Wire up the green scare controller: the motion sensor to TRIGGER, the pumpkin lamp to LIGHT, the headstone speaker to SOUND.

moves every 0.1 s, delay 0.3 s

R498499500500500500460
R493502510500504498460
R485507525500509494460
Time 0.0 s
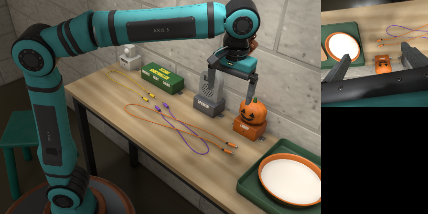C537 R550637446500600500422500562110

R477512539501514491460
R473515546501517489466
R473519548501519489500
R473521548501519488500
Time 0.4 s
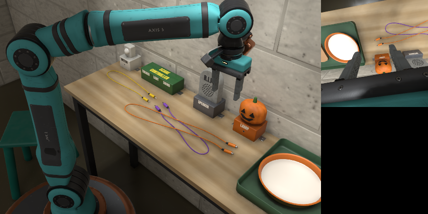C537 R547639451504600500426503568052

R473523547502519488500
R473523546502518488500
R474525546502518489500
R474526546501518489500
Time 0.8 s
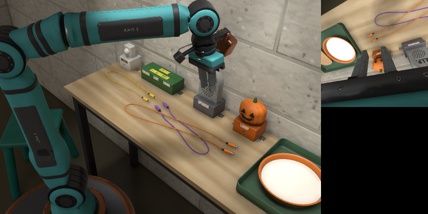C537 R537647469518598497446512583028

R474527546501519489500
R474527545501519488500
R475528545502519488500
R475528544502518489500
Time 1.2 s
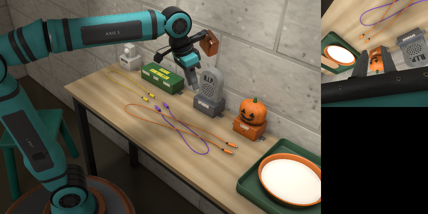C537 R528657487531595492470517594028

R475529544502518489500
R475529543502519489500
R474530543502519489500
R475531543501519489500
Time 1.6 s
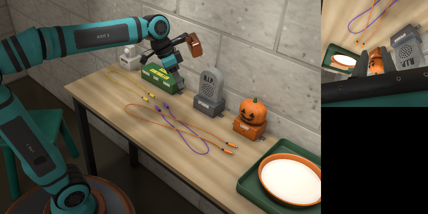C537 R519667504542589484496519598028

R475531543501519489500
R475531543501519489500
R475531542502519490500
R475532542502519490500
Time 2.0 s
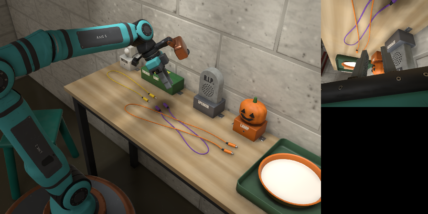C537 R509679520550582474523516596028

R475532542501519490500
R475533542501519489500
R476530540501518490500
R479527535501516491500
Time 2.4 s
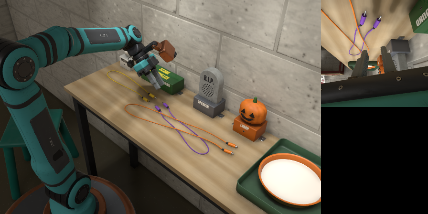C537 R500691537554575463548509587028

R485519525501512494500
R492509512
hold
hold
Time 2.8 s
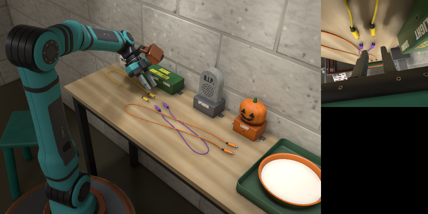C537 R492702551554568451566501575028

hold
hold
hold
hold
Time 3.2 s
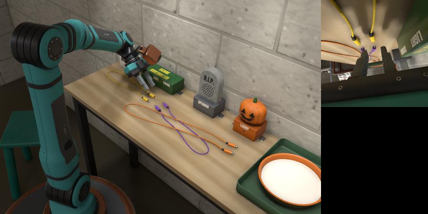C537 R490704553554568450569500573028

R500498499
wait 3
R502508496500502500500
R505516494500504500500
R505521494
R503518497500502500500
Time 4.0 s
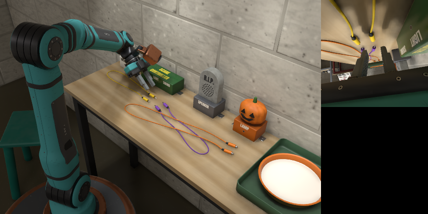C537 R490703553553568450569500573028

R501513498500501500500
R500508499
hold
R499501499
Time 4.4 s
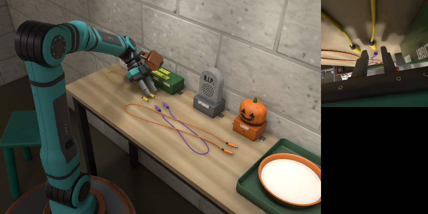C537 R492710552551568448571500570028

hold
R500499499500500500472
hold
hold
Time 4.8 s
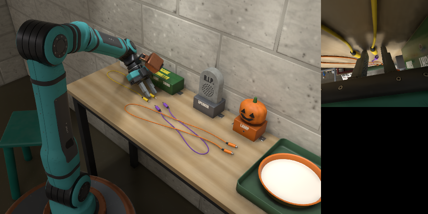C537 R492713552551568447572500570028

hold
hold
hold
R499496500500494500500
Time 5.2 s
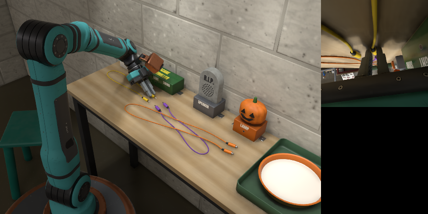C537 R492713552551568447572500570011

R499492501500487500500
R498489501500482500500
R497488502501480500500
R496488502501479500500
R495489503501479500500
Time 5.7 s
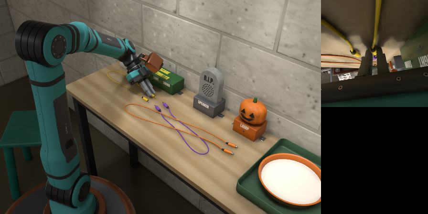C537 R492712552554568451567501575011

R494489504500479500500
R493490505500479500500
R492491505500479500500
R492492504501479500500
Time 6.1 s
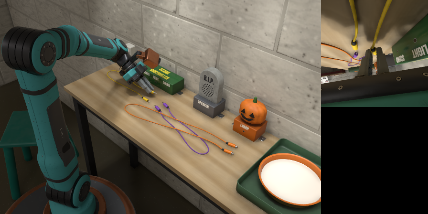C537 R491708553565568467545500589011

R492492505501479500500
R491493506501479500500
R490494507501479500500
R490494506500479500500
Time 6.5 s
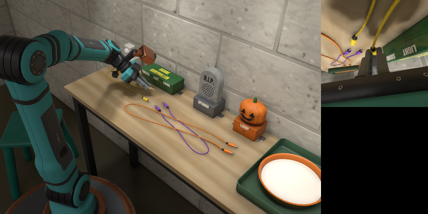C537 R488704555572568486519501598011

R491495506500479500500
R491495507501480500500
R490497508501480500500
R490497508501479500500
